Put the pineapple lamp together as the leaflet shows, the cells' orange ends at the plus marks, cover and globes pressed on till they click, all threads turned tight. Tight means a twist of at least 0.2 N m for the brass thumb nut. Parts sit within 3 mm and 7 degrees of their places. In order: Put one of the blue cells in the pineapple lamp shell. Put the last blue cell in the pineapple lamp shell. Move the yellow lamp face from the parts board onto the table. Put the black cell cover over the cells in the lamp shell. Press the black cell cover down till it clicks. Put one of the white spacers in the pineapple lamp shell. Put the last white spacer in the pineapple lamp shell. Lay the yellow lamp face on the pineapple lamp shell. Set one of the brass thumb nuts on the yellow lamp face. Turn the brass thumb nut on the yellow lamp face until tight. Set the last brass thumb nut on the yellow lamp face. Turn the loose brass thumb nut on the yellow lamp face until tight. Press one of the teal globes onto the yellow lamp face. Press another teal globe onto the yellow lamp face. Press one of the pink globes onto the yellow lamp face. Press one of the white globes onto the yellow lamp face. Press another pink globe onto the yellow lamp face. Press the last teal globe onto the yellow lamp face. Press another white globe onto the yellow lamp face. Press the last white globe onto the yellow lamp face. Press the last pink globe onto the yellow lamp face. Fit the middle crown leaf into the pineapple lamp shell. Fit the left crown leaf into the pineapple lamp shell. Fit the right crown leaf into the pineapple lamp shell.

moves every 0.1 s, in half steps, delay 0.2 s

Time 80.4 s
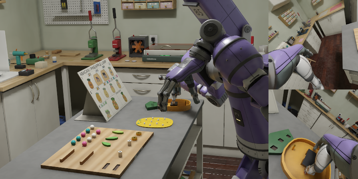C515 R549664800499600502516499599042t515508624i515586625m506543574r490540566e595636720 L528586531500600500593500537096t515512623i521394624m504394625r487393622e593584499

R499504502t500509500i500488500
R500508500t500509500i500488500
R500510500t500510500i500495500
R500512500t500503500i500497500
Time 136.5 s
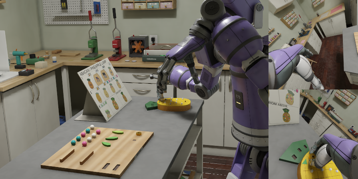C515 R531662803500600502499498600016t513531624i524561625m506564625r490543555e582626720 L528570531500600500593500537096t515512623i521394624m504394625r487393622e593573505

R499500502499602502500
R497500500500592500500
R497502500500584500500
R499500502500566500500
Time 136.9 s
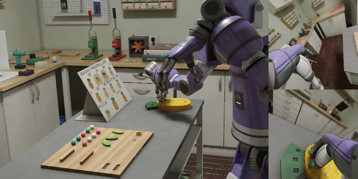C515 R531662803499600503565499576016t514531624i524561625m506564625r490543555e562621721 L528570531500600500593500537096t515512623i521394624m504394625r487393622e593573505

R500500500500536500500
hold
hold
hold
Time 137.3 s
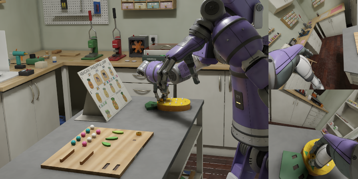C515 R531662803500600503589498547016t514531624i524561625m506564625r490543555e549608726 L528570531500600500593500537096t515512623i521394624m504394625r487393622e593573505

Rt505519494
hold
R500502500
hold
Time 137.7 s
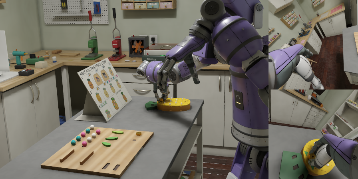C515 R531662803500600503588498547016t515531624i524561626m506564625r490543555e549607726 L528570531500600500593500537096t515512623i521394624m504394625r487393622e593573505

hold
R499502502499494502500t502515496i499493497m500492497
R499502502499484502500t501506499i499497499m500497499
R499502502500456500500t500499500i500501500m500501500
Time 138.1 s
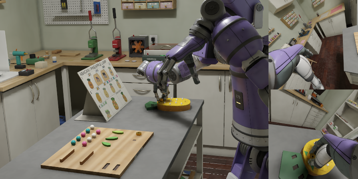C515 R531662803500600503588498547016t516530624i524561626m506563625r490543555e549607726 L528570531500600500593500537096t515512623i521394624m504394625r487393622e593573505

R500502500498430499500t500499500i500501500e571572474
R501504498498410499500t500498500i500502500m500502500
R503502500498394499500t499498500i500502500m500502500
R504500498500386500500t499495500i500506500m500505500r500500501
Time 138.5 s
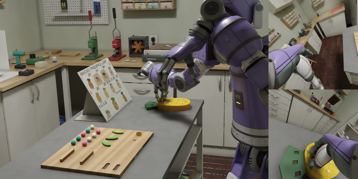C515 R530662803500600502572499570020t517529624i524562626m506565625r490543555e557617723 L528570531500600500593500537096t515512623i521394624m504394625r487393622e593573505

R503500500500378500500i500506500r500499505
R503500500499380502500t499498500m500502500e600494515
R502500501499380502500r500499505
R502498501500382500500r500499505
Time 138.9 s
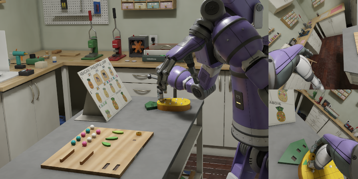C515 R531662803500600501490499599030t516524624i524569625m506570625r490542559e578626720 L528570531500600500593500537096t515512623i521394624m504394625r487393622e593573505

R502498501500386500500r500499505
R502498501499392502500r500499503e498444547
R502498501500406503500r500499502
R500498500500414503500e462434549
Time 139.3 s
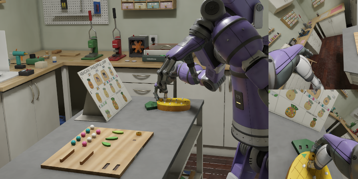C515 R531663803501600500420501561030t515524624i524570626m506570625r490541565e591618727 L528570531500600500593500537096t515512623i521394624m504394625r487393622e593573505

R500500500500426500500
R500498500500452500500
hold
hold
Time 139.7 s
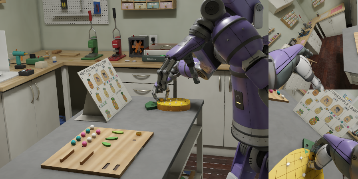C515 R531662803500600500401500512030t515524624i524570626m506569625r490540566e584605737 L528570531500600500593500537096t515512623i521394624m504394625r487393622e593573505

hold
R499498502500506500500t500503500i500497500m500498500
R498498503498516499500t500505500i500495500m500495500
R499498502500542497500t500505500i500495500m500495500
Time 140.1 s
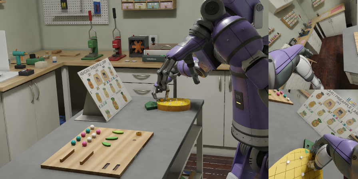C515 R531662803500600500400500504030t515524624i524570626m506569625r490540566e581602738 L528570531500600500593500537096t515512623i521394624m504394625r487393622e593573505

R500500500501568498500t500505500i500494500m500495500
R501500498502586501500t500501500i500499500m500499500
R498500499500598503500t501515495i499493497m500494497r500500498
R498500499500600503500t503527489i498487495m499488494r500500497e518544464
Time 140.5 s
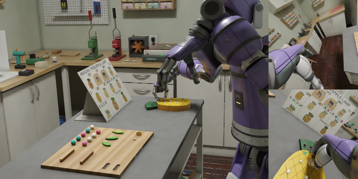C515 R531662803501600500408501539020t515529625i524564626m506564626r490540566e588609734 L528570531500600500593500537096t515512623i521394624m504394625r487393622e593573505

R497500500502604501500t504529488i498485495m499487494r500500497
R497498500500604500500t506528489i497484495m499487495r500500497
R497498500500604500500r500500497
R497498500500604500500r500500497
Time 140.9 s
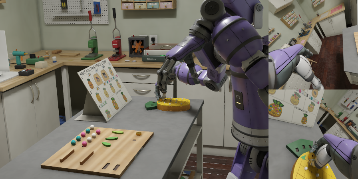C515 R531662803500600500455500590015t513532623i525563625m506562624r490540563e593618727 L528570531500600500593500537096t515512623i521394624m504394625r487393622e593573505

R497500500501606498500t505525490i498486495m500490495r500500497
R497500500501606498500t505523491i498487495m501491496r500501497
R497500500500606497500t505521493i498488496m501493497
R497498500498598499500t505520493i498489496r500501498
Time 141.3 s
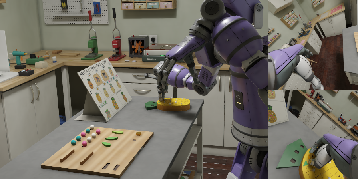C515 R531662803500600500526500597015t514531624i524563625m505561624r490540559e579622724 L528570531500600500593500537096t515512623i521394624m504394625r487393622e593573505

R497498500498584499500t505519494r500501498
R500500500498574499500t505518494i498490497m499493497r500501499
R501498498498552499500r500502499
hold
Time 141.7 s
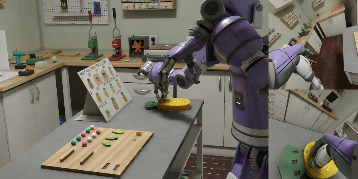C515 R530662803500600500579500561016t514531624i524563625m506562624r490542556e559614727 L528570531500600500593500537096t515512623i521394624m504394625r487393622e593573505

Ri499489496
Rt503514496i499490497m500496498
Rt502512497i499492498m500496499
R500500500500496500500t500505498i499497499m500499499
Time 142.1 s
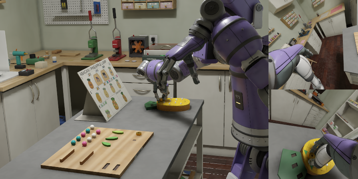C515 R530662803500600500588500547016t516531624i524564625m506561624r490543556e551605729 L528570531500600500593500537096t515512623i521394624m504394625r487393622e593573505

R500500500500488500500t499500500i499500500m500501500
R500500500500464500500t500499500i499501500m500501500
R500500500500436500500t500499500i500502500m500502500
R503500500500416500500t500498500i500502500m500502500
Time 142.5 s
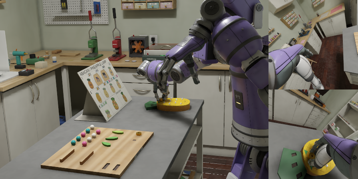C515 R530662803500600500585500552019t516529624i523565626m506562624r490543556e552607729 L528570531500600500593500537096t515512623i521394624m504394625r487393622e593573505

R503500500499400502500t500496500i500503500m500505500
R500500500499390502500t500496500m500506501r500498504e613536490
R500502500500382500500m501504501r500499505
R500500500500380500500r500499505
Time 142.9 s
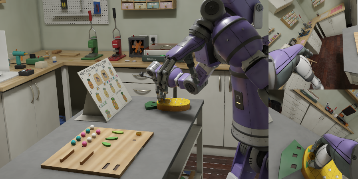C515 R531662803500600500538500593026t515526624i523569626m505566625r490543556e569620724 L528570531500600500593500537096t515512623i521394624m504394625r487393622e593573505

R502500501499380502500r500499505
R502500501498380503500r500499505
R499498502499390504500r500499504
R498498503499398504500
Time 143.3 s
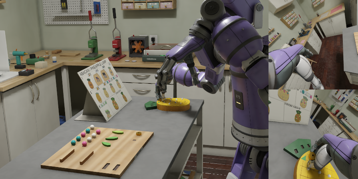C515 R531662803502600500464501593030t516525624i523569626m506569625r490541562e590620725 L528570531500600500593500537096t515512623i521394624m504394625r487393622e593573505

R499500502500406503500
R499500502499418502500
R499500502499424502500
R499498502499438502500
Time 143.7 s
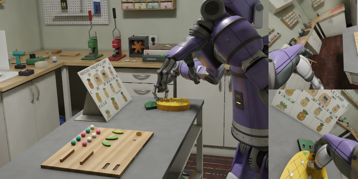C515 R531662803501600501408500539030t516525624i523570626m506569625r490541566e593611732 L528570531500600500593500537096t515512623i521394624m504394625r487393622e593573505

R498498499500464500500
hold
hold
hold
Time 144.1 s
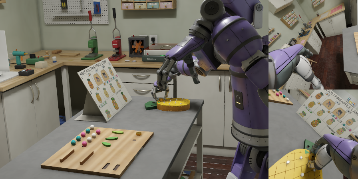C515 R531662803500600500400500503030t515525624i523570626m506569625r490540566e581601739 L528570531500600500593500537096t515512623i521394624m504394625r487393622e593573505

R499502504500506500500t499504501i500494500m500495500
R498502506500518500500t500504501
R499502504501542498500t500505500i500493500m500494500
R502500501501566498500t500504499i500497499m500498499
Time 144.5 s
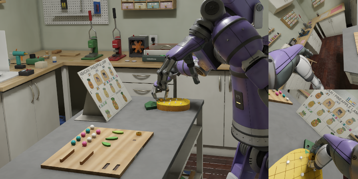C515 R530662804500600500400500506025t515526625i523566626m506567626r490540566e581601739 L528570531500600500593500537096t515512623i521394624m504394625r487393622e593573505

R501500498502582501500t501512497i499493498m500495498r500500499e564556461
R501500498500592503500t503522493i498488496m499491496r500500497e541556458
R498500499500600503500t504526490i498485495m499489495
R498500499500602500500t504524491r500500497
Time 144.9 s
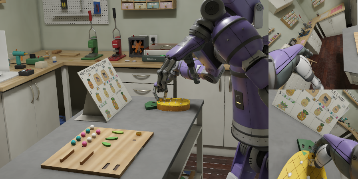C515 R531662804501600500414501551018t514530624i524564626m506563625r490541565e592610733 L528570531500600500593500537096t515512623i521394624m504394625r487393622e593573505

R498500499500602500500i498485495m500490496r500500497
R497500500500604500500t505522492
R497500500500606500500t505521493i498486496m500491497r500500497
R497500500500604500500t505520494i498488496m499492497
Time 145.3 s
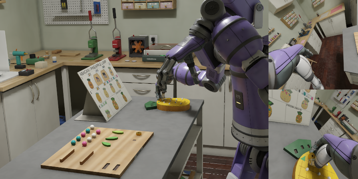C515 R531662804500600500469500595016t514531624i524563626m506562624r490541561e591619727 L528570531500600500593500537096t515512623i521394624m504394625r487393622e593573505

R497500500501602498500t505518494i498489496m499493497r500501497
R497500500501604498500t505516495i498491497m500494498
R498500499498600499500t505515495m500495498r500501498
R498500499498586499500t505515496r500501499
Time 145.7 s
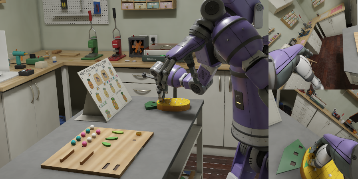C515 R531662804500600501540500592016t513531624i524562626m506561624r490541558e575621725 L528570531500600500593500537096t515512623i521394624m504394625r487393622e593573505

R497500500498574499500
R500498500498560499500t505516495i498490497r500501499
R500498500498534499500
hold
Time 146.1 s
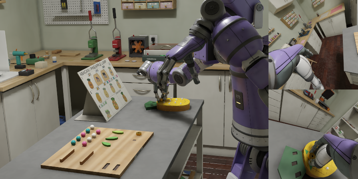C515 R530662804500600501584500554017t514530624i524563626m506561625r490542556e556610728 L528570531500600500593500537096t515512623i521394624m504394625r487393622e593573505

Rt504512497i498492497m500497499
hold
Ri499491497
Rt503513496
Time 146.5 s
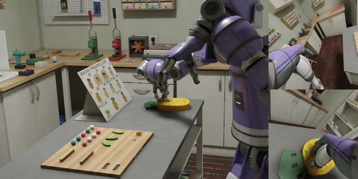C515 R530662804500600500589500546017t515530624i523563626m506561625r490543556e550603730 L528570531500600500593500537096t515512623i521394624m504394625r487393622e593573505

R503498500t503514496m500496498
Ri498490497
hold
Rt502514496m500497499
hold
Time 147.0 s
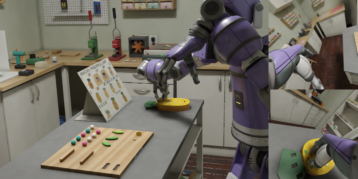C515 R531662804500600500589500546017t516530624i524563626m506561624r490543556e550603730 L528570531500600500593500537096t515512623i521394624m504394625r487393622e593573505

Rt501511497i499492498
R500498500500494500500t501504499i499497499m500499499
R500498500500486500500t500499500i500501500m500501500
R500500500500462500500t500499500i500501500m500501500
R500500500500436500500t500498500i500501500m500502500
R501500498500418500500t500498500i500502500m500502500
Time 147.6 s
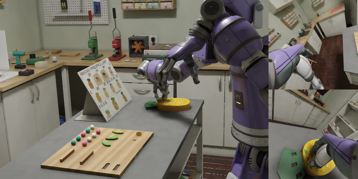C515 R530662804500600500585500553019t516529625i524565626m506562624r490543556e552606729 L528570531500600500593500537096t515512623i521394624m504394625r487393622e593573505

R500500500499402502500t500495500i500504499m500505500r500500501
R500500500499388502500t499496500m500506500r500499505e615540489
R500500500500382500500m500505501
R502500501500382500500m500502501r500499505
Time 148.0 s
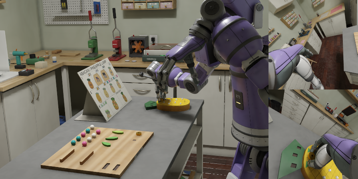C515 R530662804500600499538500593027t516525624i524569625m506566624r490543556e569619725 L528570531500600500593500537096t515512623i521394624m504394625r487393622e593573505

R499500502499382502500r500499505
R499500502498386503500i500499500r500499505
R500500503498392503500r500499503
R500498503499398504500
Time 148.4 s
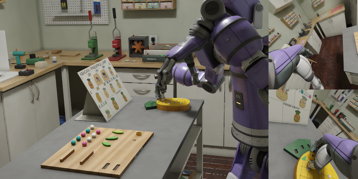C515 R530662803502600500456501590031t515524624i524570625m506569625r490541563e589620726 L528570531500600500593500537096t515512623i521394624m504394625r487393622e593573505

R499498502500406503500
R499500502499418502500
R499500502499430502500
R497500500499436502500r500500501
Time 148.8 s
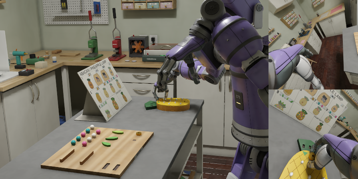C515 R531662804501600500412501547030t515524624i524569625m506569625r490540566e592611733 L528570531500600500593500537096t515512623i521394624m504394625r487393622e593573505

R498500499500456500500
R498498499500482500500
hold
hold
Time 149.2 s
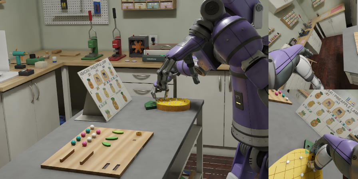C515 R530662804500600500400500504030t515524624i524569625m506569625r490540566e580601739 L528570531500600500593500537096t515512623i521394624m504394625r487393622e593573505

R498502503500506500500t500503500i500499500m500498500
R496502505501516498500t500505500i500496500m500495500
R499502504501540498500t500505500m500495500
R502502501500562500500t500505500i500496500m500495500
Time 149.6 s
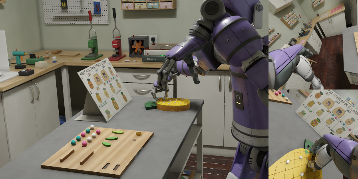C515 R530662804500600500400500507028t515525624i524568625m506568625r490540566e579600739 L528570531500600500593500537096t515512623i521394624m504394625r487393622e593573505

R501502498499576502500t499500500i500496500m500495500e560554463
R498500499500586500500i500496500
R498500499500596500500t501510497i499497499m500495498r500500499e524548463
R501500498502600501500t503525492i498492497m500490495r500500497
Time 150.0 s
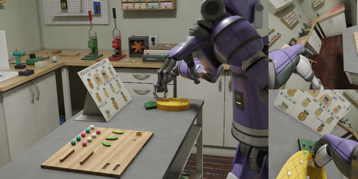C515 R530662804501600500413501549021t514528625i524564625m506563626r490540566e590609734 L528570531500600500593500537096t515512623i521394624m504394625r487393622e593573505

R501500498502604501500t504532488i498489496m499485493
R500500500502606501500t504528489m499485493r500500497
R499500502500604500500t504526490i498488496r500500497
R497500500500604500500t504524491i498489496r500500497
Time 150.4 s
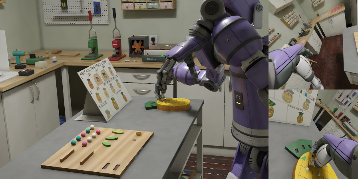C515 R530662804500600500457500590016t514531624i524563625m506563626r490540564e591618727 L528570531500600500593500537096t515512623i521394624m504394625r487393622e593573505

R498500499501604498500t503522492m501488494r500500497
R498500499500604497500t503520493i498491497m501489495r500500497
R498500499498600499500t503519493
R498500499498584499500t503518494i498492497m500489495r500501498
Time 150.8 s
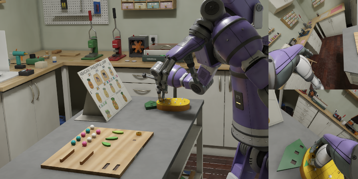C515 R530662804499600501529500596015t514532624i525563625m505562625r490540560e576621725 L528570531500600500593500537096t515512623i521394624m504394625r487393622e593573505

R498500499498570499500t503517494r500501498
R498500499498562499500
R501498498498542499500t504518494r500501499
Rt504520493i497490497m500488494
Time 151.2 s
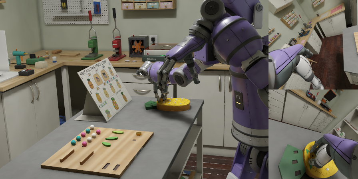C515 R530662804500600501581500558016t514532624i525563625m506563625r490541557e557611728 L528570531500600500593500537096t515512623i521394624m504394625r487393622e593573505

R501500498500504500500t503518494i498491497m500489495r499501499
Rt502515495i498492498m500491496
hold
Rt502512496i498494498m500492497
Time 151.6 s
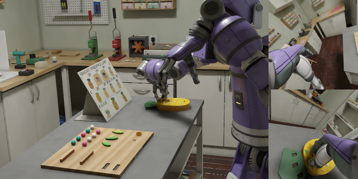C515 R530662804500600501588499547016t515532624i524563625m506562625r490543556e550603730 L528570531500600500593500537096t515512623i521394624m504394625r487393622e593573505

R500500500498496499500t501505499i499498499m500497499
R500500500498486499500t500499500i500501500m500501500
R500500500500464500500m500501500
R500500500499440502500t500499500i500502500m500501500
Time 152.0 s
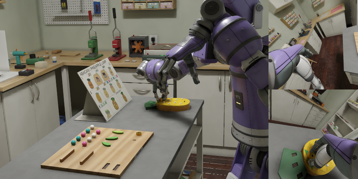C515 R530662804500600500588499547017t516531624i524564625m506563625r489543556e550603730 L528570531500600500593500537096t515512623i521394624m504394625r487393622e593573505

R503500500499424502500t500498500i500502500m500501500
R502500501500408500500t499496500i500504500m500504499e602554486
R500502500500394500500i500502500
R500500500500382500500t500497500m500503500r501499503
